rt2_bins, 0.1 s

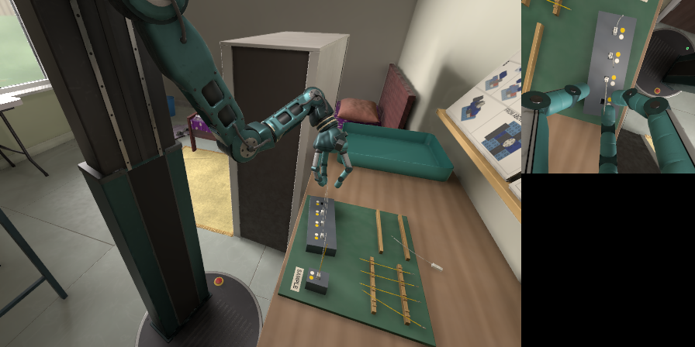R 306 334 151, 17 -30 -94, -99 -8 -15, 24, tips 0 -35 153, 12 7 153, -12 7 153. Base. Camera 485 -271 572, -47 68 -55, 82 58 2

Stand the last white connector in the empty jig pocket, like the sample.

0 133 131 136 130 127 126 197 128 127 128 128 128 128 128 128 128 128 128 128
